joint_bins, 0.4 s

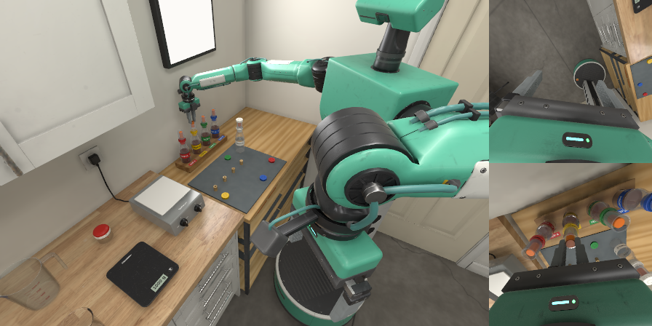R joints 67 65 -72 61 -97 82 -127, 614 -654 259, 0 0 -100, -85 -53 -1, 18. L joints -24 127 29 95 123 -87 21, 542 449 589, 0 0 -100, 0 -100 0, 110. Torso joints 887. Base. Camera 689 583 932, -23 -74 -64, -95 30 -1

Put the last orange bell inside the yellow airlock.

127 128 128 129 128 128 128 1 128 128 128 128 128 128 128 255 128 128 128 128
